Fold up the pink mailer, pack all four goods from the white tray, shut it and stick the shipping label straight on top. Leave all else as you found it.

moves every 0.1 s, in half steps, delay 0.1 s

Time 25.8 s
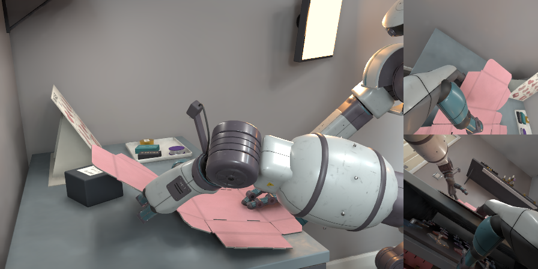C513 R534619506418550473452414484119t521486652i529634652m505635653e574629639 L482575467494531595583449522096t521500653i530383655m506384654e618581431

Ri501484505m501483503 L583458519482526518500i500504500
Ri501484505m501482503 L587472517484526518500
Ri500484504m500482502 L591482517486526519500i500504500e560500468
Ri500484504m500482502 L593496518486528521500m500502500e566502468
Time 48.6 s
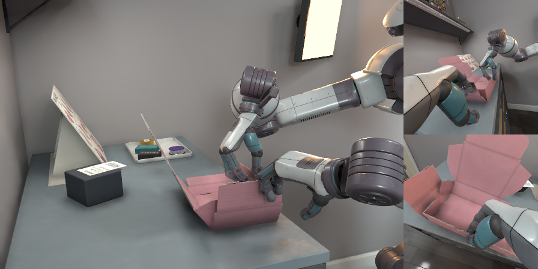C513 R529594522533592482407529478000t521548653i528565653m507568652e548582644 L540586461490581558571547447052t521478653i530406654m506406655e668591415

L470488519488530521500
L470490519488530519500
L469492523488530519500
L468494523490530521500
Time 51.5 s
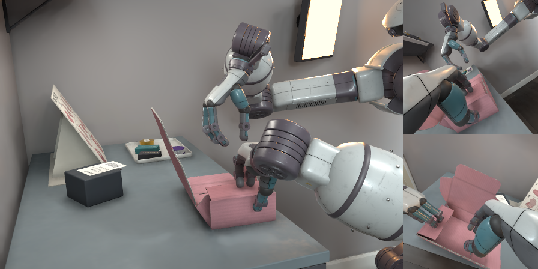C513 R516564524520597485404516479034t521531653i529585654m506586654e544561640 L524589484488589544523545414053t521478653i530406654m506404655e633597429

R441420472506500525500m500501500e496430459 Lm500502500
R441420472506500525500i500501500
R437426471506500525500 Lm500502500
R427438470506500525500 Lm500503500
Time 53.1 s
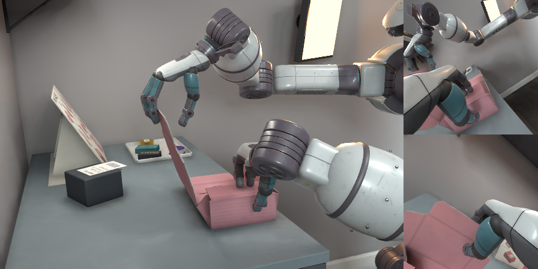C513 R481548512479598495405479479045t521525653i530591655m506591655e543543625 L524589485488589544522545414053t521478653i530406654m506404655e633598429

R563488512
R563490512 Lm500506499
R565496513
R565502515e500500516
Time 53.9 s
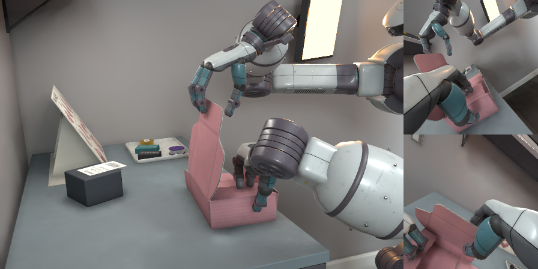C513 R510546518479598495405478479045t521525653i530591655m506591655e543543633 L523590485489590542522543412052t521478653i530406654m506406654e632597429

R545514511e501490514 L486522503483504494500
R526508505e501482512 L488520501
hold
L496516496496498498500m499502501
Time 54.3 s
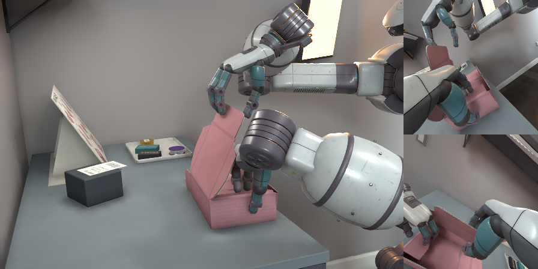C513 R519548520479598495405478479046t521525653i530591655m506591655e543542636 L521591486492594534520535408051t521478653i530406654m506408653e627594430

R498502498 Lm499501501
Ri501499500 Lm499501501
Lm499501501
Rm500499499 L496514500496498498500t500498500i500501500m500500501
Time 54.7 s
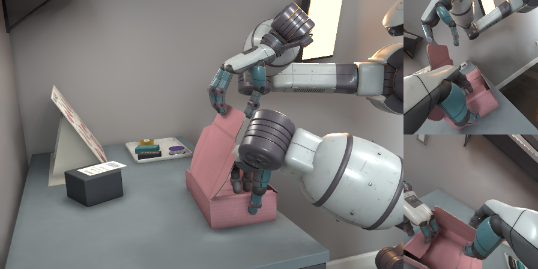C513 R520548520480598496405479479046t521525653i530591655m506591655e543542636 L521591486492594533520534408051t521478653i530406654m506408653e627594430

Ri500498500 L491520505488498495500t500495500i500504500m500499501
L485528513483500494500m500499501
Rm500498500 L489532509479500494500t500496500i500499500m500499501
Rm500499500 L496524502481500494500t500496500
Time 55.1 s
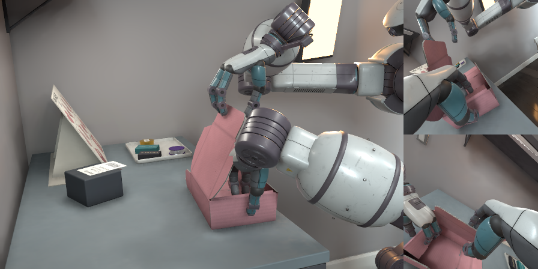C513 R520548520480598496405479479045t521525653i530590655m506591654e543542636 L520594487493596528520528406047t521475653i530408654m506406654e625593431

Rm500500501 L500518496481498494500
L500520498480500496500i500503500m500502500
L500520500482500496500t500497500i500505500
Ri499499499 L500518502484500496500m500503500
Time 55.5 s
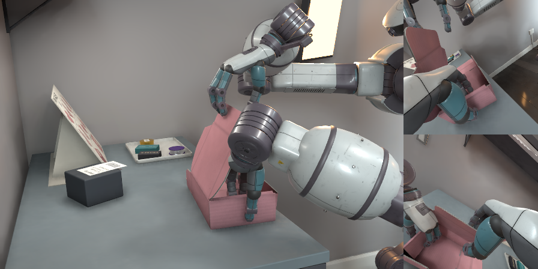C513 R520548520480598496405479479045t521525653i530590655m506591655e543542636 L520598486497599514522514403046t521471653i530406654m506405655e623591431

L498512500
hold
hold
L500506498
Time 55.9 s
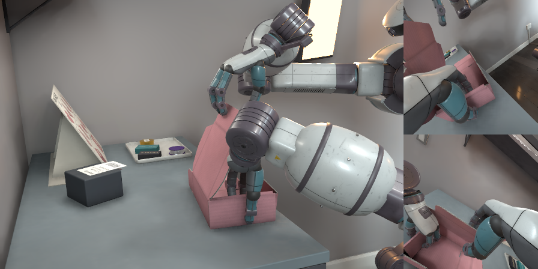C513 R520548520480598496405479479045t521525653i529590654m506591655e543542636 L519600486498600508522508403041t522469653i530409654m506407654e622590432

Ri500500501
hold
L500508498496500498500
Ri501499500 L500510498
L500510498496500498500
L500510496
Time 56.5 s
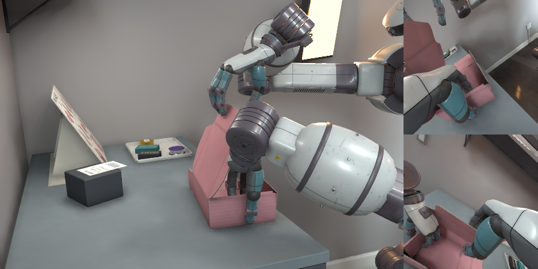C513 R520548520480598496405479479045t521525653i529591655m506591655e543542636 L520600486498600507522507403041t522469653i530409654m506407654e622590432

L500510496
Ri500499499 L501510494
hold
L501506494
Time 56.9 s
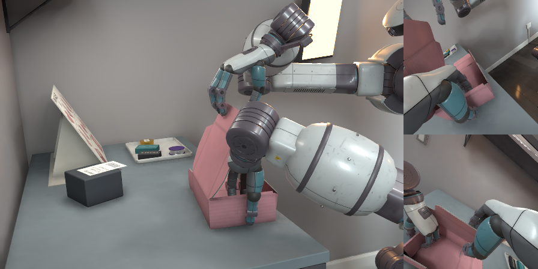C513 R520548520480598496405479479045t521525653i530591655m506591655e543542636 L520601486498600506522507403041t522469653i530409654m506407654e622590432

L501506494
L501506494
L501504494
Ri499499500 L501504492498500500500
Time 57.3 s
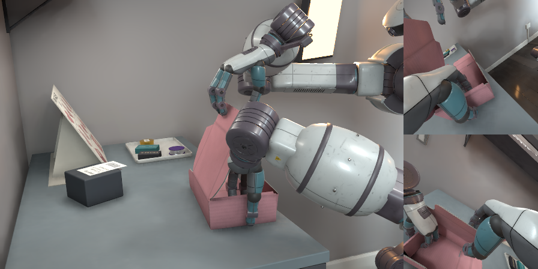C513 R520548520480598496405479479045t521525653i530590654m506591655e543542636 L520601485499600506522506403041t522469653i530409654m506407654e622590431

R488498499
R470496497 L501504494t500499499
R458494496 L501502494
R456494496i500500501 Lt500496499i500505499m500504499
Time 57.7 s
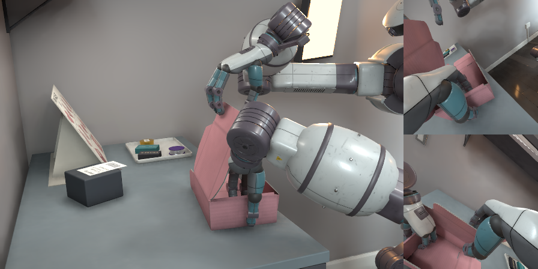C513 R517548520480598496405479479045t521525653i529590654m506591655e543542636 L520601484499600506522506403040t522469653i530409654m506407655e623589431

R460494496 L500500496
R464494496 L500500496t500495499i500505499
R474496497e500496500 L500498496t501494499
Re500494504 Lt501493499i500505500m500503500e502492496
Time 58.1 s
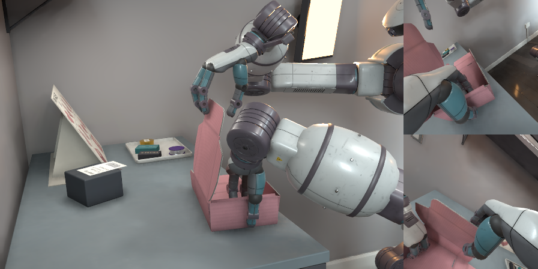C513 R508546519480598496404480479045t521525653i529590655m506591655e543542635 L520601483499600505522506403038t522468652i530411654m506409654e623589431

Lt501492499
Lt501491498i500506499m500504499
Lt501490498i499508499m500505499
Lt501490498i499509498m500506499
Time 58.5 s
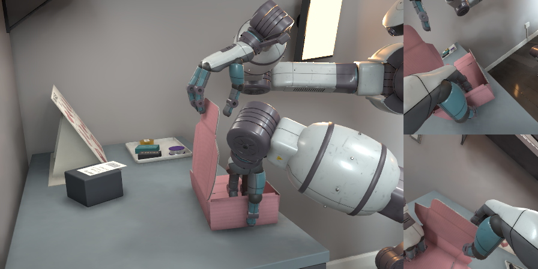C513 R507546519480598496405479479045t521525653i529590655m506591655e543541635 L520601483499600505522505403035t522466652i530412655m506410654e623588430

Lt500490498m500505499
L502498500t501488498i500508498m500505499
Lt501487497i500509498m500505499
Lt501487497i500510498m500506499
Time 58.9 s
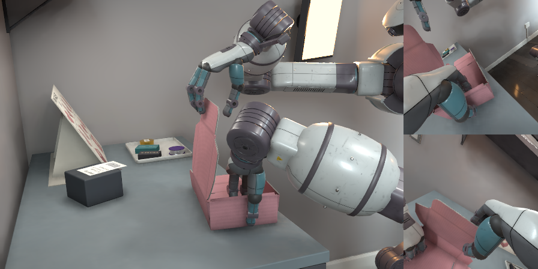C513 R507546519480598496405479479045t521525653i529590655m506591655e543541635 L520601483499600505522506403029t522463652i529415654m506413654e623588430

Lt501487496i500511497m500507498
Lt501485496i500511497
Lt501484496i500511498m500507498
Li500512497
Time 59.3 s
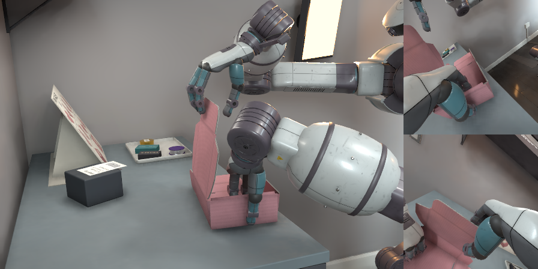C513 R507546519480598496405479479045t521525653i529590655m506591655e543541635 L520601483499600505522505403025t522461652i530417654m506415654e623588430

Lt501483495i500513497m501507498
L500500500502500500500t501482494i500514496m501508497
Lt501481494i500515496m500509497
L500500498504500500500
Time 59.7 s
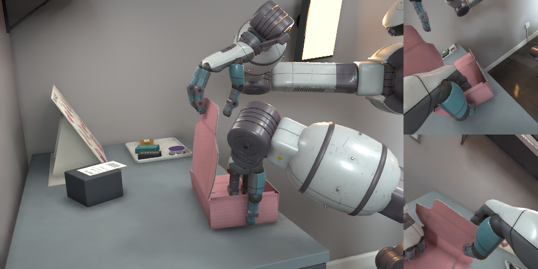C513 R507546519480598496405479479045t521525653i529590655m506591655e543541635 L520601483499600506522506403024t522460652i530417654m506415654e623588430

Lt501480493
L500498498504500500500t502478493i499516495m501509497
hold
Lt502477493i499517495m501510497
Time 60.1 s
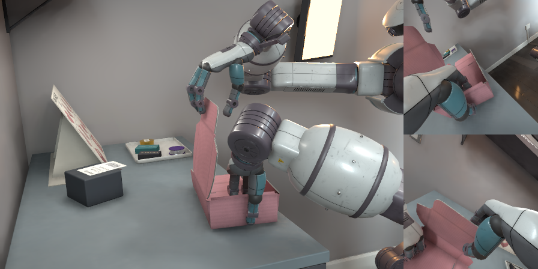C513 R507546519480598496405479479045t521525653i529590655m506591655e543541635 L520601483499600508522508403022t522460652i530418654m506416654e624589430

hold
Lt502477491i500518494m500511496
hold
L500500500502500502500
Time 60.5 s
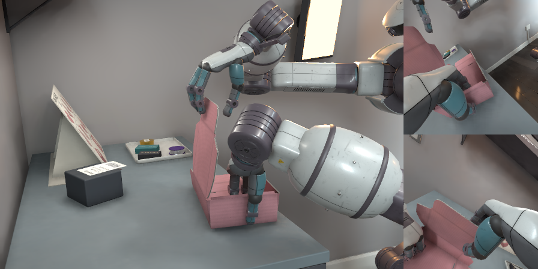C513 R507546519480598496405479479045t521525653i529590655m506591655e543541635 L520601483499600508522508403021t522458652i530418654m506416654e624589430

L500500500504500502500
L500500498506500501500
L500500498506500501500
L500500498506500501500
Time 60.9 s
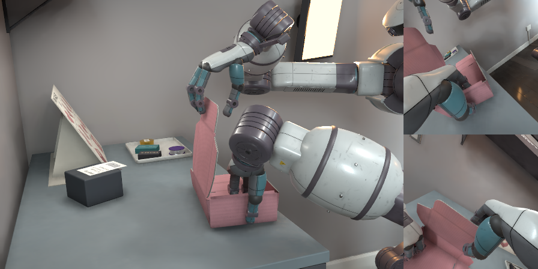C513 R507546519480598496405479479045t521525653i529590655m506591655e543541635 L520601483498599511522511403020t522458651i530418654m506416654e624590430

L500500500508500503500
L500500500
L502500500504500500500
hold
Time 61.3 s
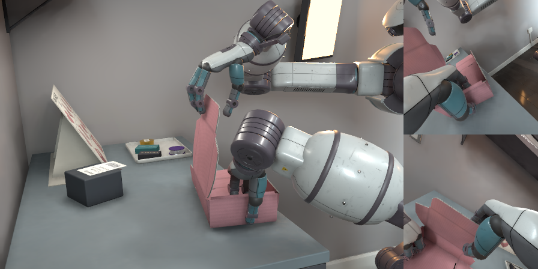C513 R507546519480598496405479479045t521525653i529590655m506591655e543541635 L520601483497599515521515403020t522458651i530418654m506416654e625591430

L500500500
hold
hold
L500500498504500500500t502478493i499519494
L500500498506500503500
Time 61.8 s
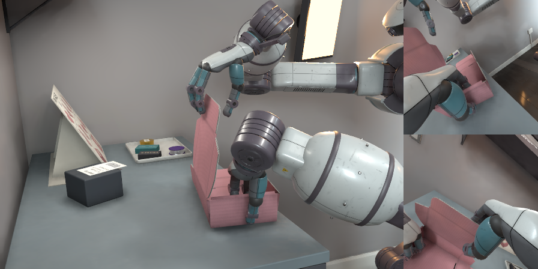C513 R507546519480598496405479479045t521525653i529590655m506591655e543541635 L520601483497599516521516404020t522458651i530418654m506416654e625591430

L500500498506500503500
L500498500506500501500
L500500500508500501500
hold
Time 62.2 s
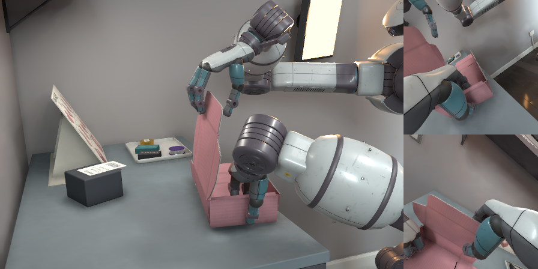C513 R507546519480598496405479479045t521525653i529590655m506591655e543541635 L520601483496598520521520404020t522458652i530419654m506417654e626592430

L500500498504500500500
hold
hold
hold
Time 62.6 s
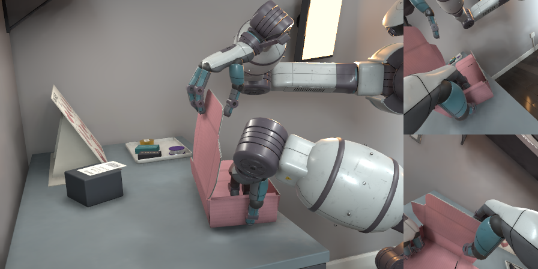C513 R507546519480598496405479479045t521525653i529590655m506591655e543541635 L520601483495597522521523405020t522458652i530419654m506417654e627593430

L500500500496500500500
L500500502490500499500
L500498504488498497500
L500498504488498497500
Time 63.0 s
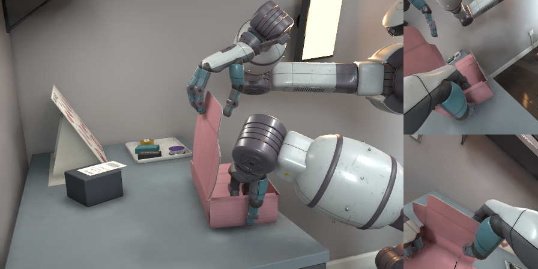C513 R507546519480598496405479479045t521525653i529590655m506591655e543541635 L520601483496598517521518404020t522458652i530419654m506417654e626592430

L500498502488500497500
L500498502488500499500
hold
L500500502498500500500
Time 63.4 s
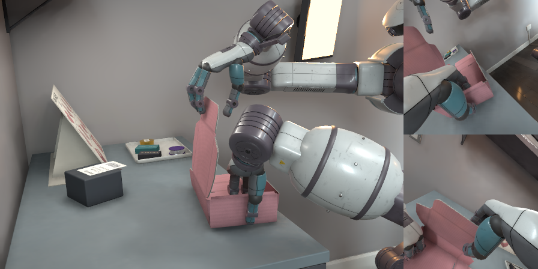C513 R507546519480598496405479479045t521525653i529590655m506591655e543541635 L520601483498600509522510403020t522458652i530419654m506417654e624590430

R500500500 L500500500
hold
hold
L500500500504500500500
L500500498506500501500
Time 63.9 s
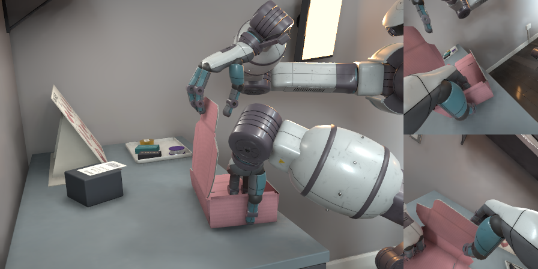C513 R507546519480598496405479479045t521525653i529590655m506591655e543541635 L520601483498600508522509403020t522459652i530419654m506417654e624589430

L500500498506500501500
L500500498506500503500
L500500500508500503500
L502500498
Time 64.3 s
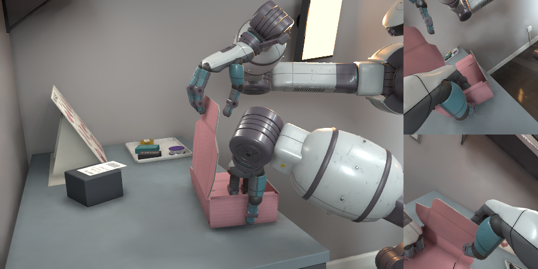C513 R507546519480598496405479479045t521525653i529590655m506591655e543541635 L520601483497599512522513403020t522458652i530419654m506417654e625591430

L500500498504500500500
L500498500
hold
hold
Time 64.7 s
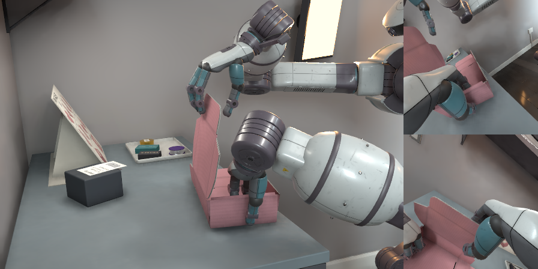C513 R507546519480598496405479479045t521525653i529590655m506591655e543541635 L520601483497599515522515404020t522458652i530419654m506417654e625591430

L500500500
hold
L500500502498500500500t501488496i500509497m500505498
L499500506492500497500t500499500i500501500m500501500
L499498508488500497500t500501500i500499500m500499500
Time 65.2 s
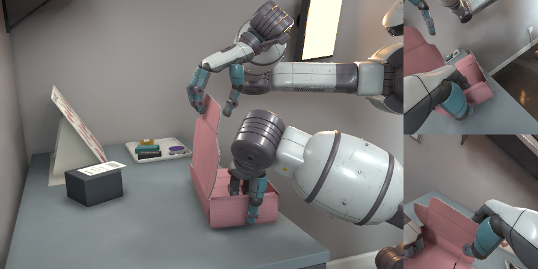C513 R507546519480598496405479479045t521525653i529590655m506591655e543541635 L520601483497599514522514403021t522459652i530418654m506416654e625591430

L497498508486500497500t500499500
L497500508486500497500m500501499
L497500508486500499500i500502500
L499500508486500499500
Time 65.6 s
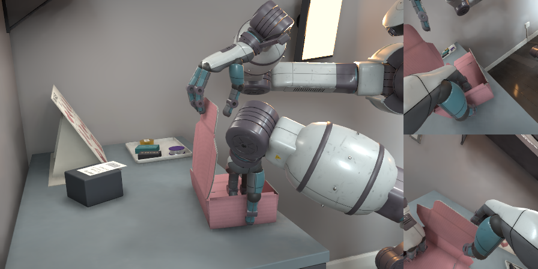C513 R507546519480598496405479479045t521525653i529590655m506591655e543541635 L520601484499600504522504402026t521462653i530417654m506415654e622589431

L499500508486500497500t501495499i500502500
L499500508490500497500t501494498m500502500
Li500502499
L500500500498500500500t501493498
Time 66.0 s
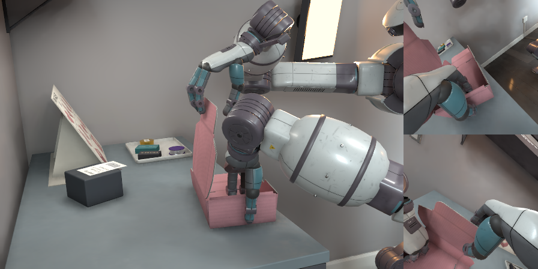C513 R507546519480598496405479479045t521525653i529590655m506591655e543541635 L520601486501600496522495403025t522462653i530418655m506416654e620587432

Li500502499
Lt501493498
L500500500502500500500t500495499i500504499m500502499
L500500498506500501500t501486496i500510497m500506498
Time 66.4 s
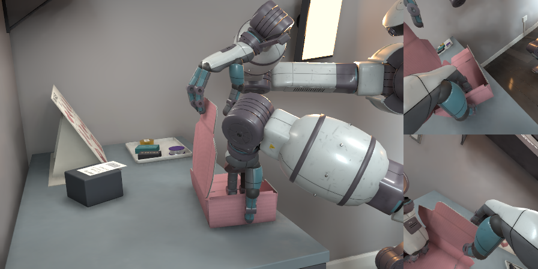C513 R507546519480598496405479479045t521525653i529590655m506591655e543541635 L520601485501600495522495402023t522461652i530418654m506416654e619587432

L500500496510500501500t503476492i499517495m500509497
L501500494512500503500t503473490i499518494m501510497e513504491
L500500496512500503500i499517495m501509497
L502498496512500503500i500518495m501510497
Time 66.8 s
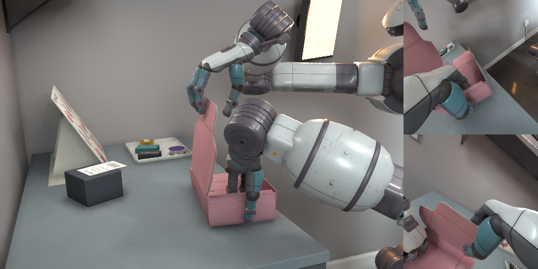C513 R507546519480598496405479479045t521525653i529590655m506591655e543541635 L520601485499600502522502402014t522454650i529421653m506418654e621588431

L500500496512500503500t502481493
L500500496510500503500t502480493i500519494
L500502496510500501500m500510496
L500500496512500501500
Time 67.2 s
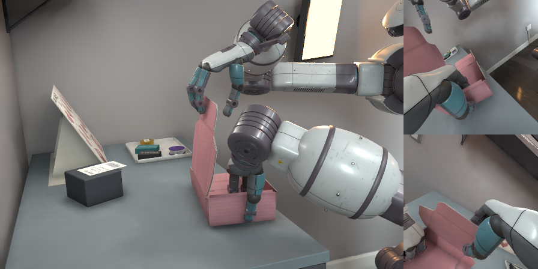C513 R507546519480598496405479479045t521525653i529590655m506591655e543541635 L520601484497599510521510403013t522453650i530421654m506419654e623590430

L500500496512500503500
L502500496512500503500
L502500496512500503500
L500500496512500503500
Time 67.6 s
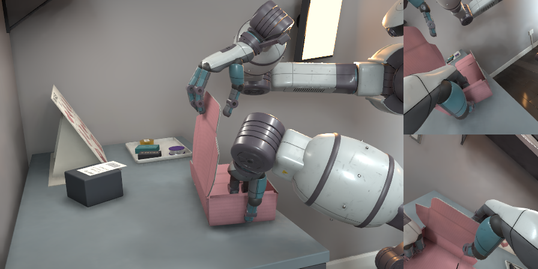C513 R507546519480598496405479479045t521525653i529590655m506591655e543541635 L520601484496598518521519404013t522453651i530421654m506419654e625592430

L500500496510500501500
hold
hold
hold
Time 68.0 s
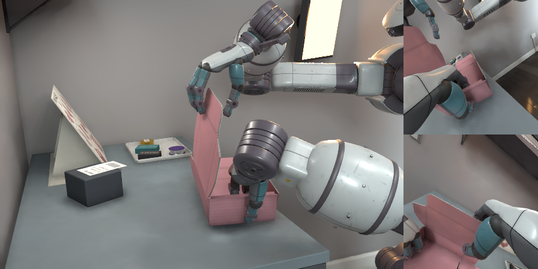C513 R507546519480598496405479479045t521525653i529590655m506591655e543541635 L520601484495597524521524405013t522453651i530421654m506419654e627594430

L500498500494498499500
L500498500490498499500
L500498500488500497500
L500500500486500497500
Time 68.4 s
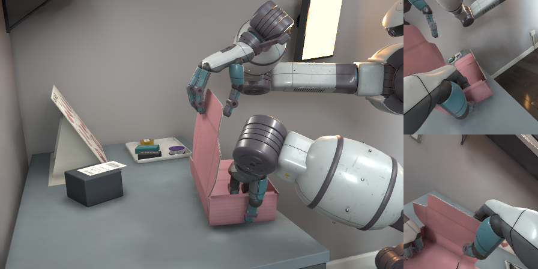C513 R507546519480598496405479479045t521525653i529590655m506591655e543541635 L520601483496598519522519404013t522453651i530421654m506419654e626593430

L500498502486500497500
L500498500488500497500
L500498500492500499500
hold
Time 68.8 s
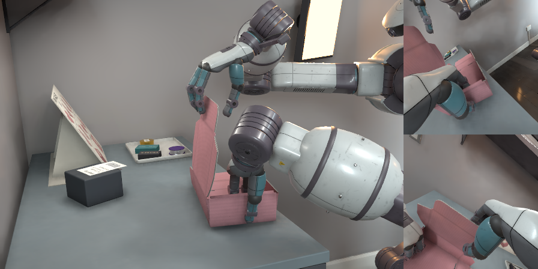C513 R507546519480598496405479479045t521525653i529590655m506591655e543541635 L520601483498600509522509403013t522453651i530421654m506419654e624590430

hold
hold
L500500502498500498500t502487496i500514495m500508497
L500500504494500497500t501492498i500511496m500507497
L499500506490500499500t501495499i500509497m500506498
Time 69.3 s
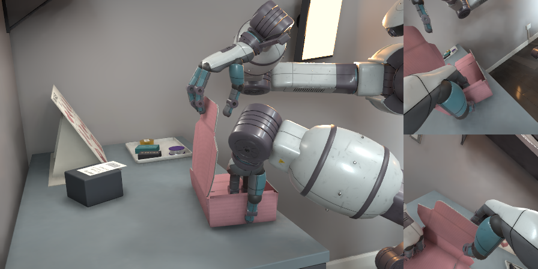C513 R507546519480598496405479479045t521525653i529590655m506591655e543541635 L520601483499600508522508403013t522454651i530421654m506419654e623589430

L499500506490500499500t501496499i499507498m500504498
L499500506492500497500t501496499i499506498
L497500506492500497500t500496499i500504499m500502499
L497500506490500499500t500496499
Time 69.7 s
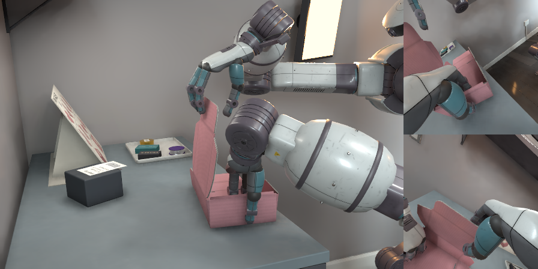C513 R507546519480598496405479479045t521525653i529590655m506591655e543541635 L520601484500600502522502402015t522457652i530422654m506420654e622588431

L499500506490500499500t501494499i500505499
hold
Li500504499
Lt501494499m500503500
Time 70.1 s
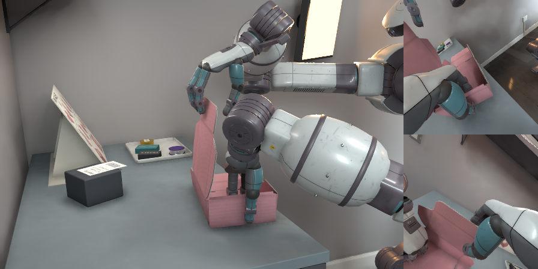C513 R507546519480598496405479479045t521525653i529590655m506591655e543541635 L520601485501600495522495403017t521459653i530422654m506420653e620586432

Lt501496499i500503499m500502500
Lt501494498i500504499m500503499
L500500498504500500500t502484495i499510497m500506498
L500498496510500501500t503473490i499517494m501509496
L500500496512500503500t503473490i499518494m501509497
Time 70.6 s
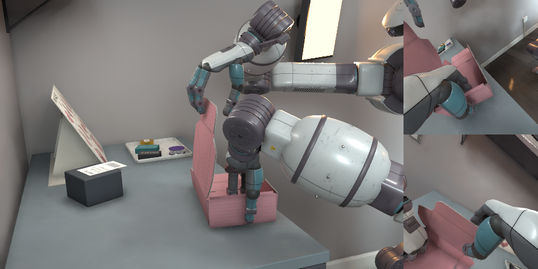C513 R507546519480598496405479479045t521525653i529590655m506591655e543541635 L520601485501600497522497402014t522456652i530423654m506421654e620587431

L500500496512500503500i500518493m501510496
L500500496512500503500i500518493
L500498496510500503500i500518493m500510496
L502500496510500503500t502480492e513502493
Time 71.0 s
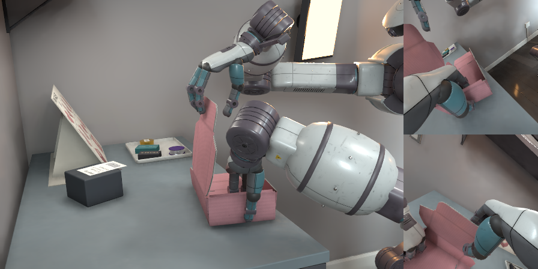C513 R507546519480598496405479479045t521525653i529590655m506591655e543541635 L520601484499600506522506403007t522451651i530425654m506422653e622589431

L502500496512500501500
L501500494512500501500
L501500494512500503500
L500500496512500503500
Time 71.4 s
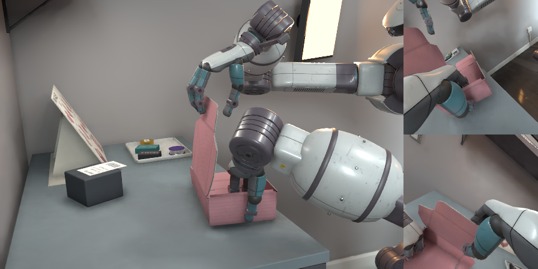C513 R507546519480598496405479479045t521525653i529590655m506591655e543541635 L520601483497599513522514403007t522451651i530425654m506422654e625590430

L500500496512500503500
L500498496512500503500
L502500496512500503500
hold
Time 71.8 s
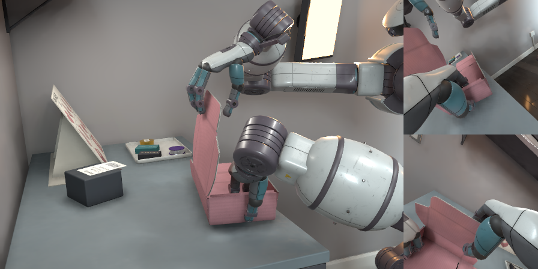C513 R507546519480598496405479479045t521525653i529590655m506591655e543541635 L520601483495598522521522405007t522451650i530425654m506422654e627592430

hold
hold
hold
hold
